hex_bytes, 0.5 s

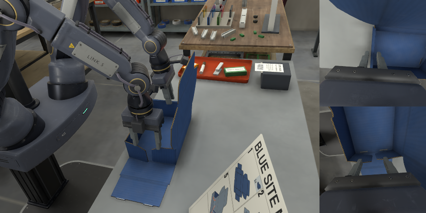R -90 533 580, 0 100 0, 95 0 -31, 64. L -11 530 812, 16 99 -5, -31 0 -95, 24. Base. Camera 618, -5 57 82, 100 9 0

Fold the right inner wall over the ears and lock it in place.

8008008008008008006B57CE80A79280C63F803E8E800800800
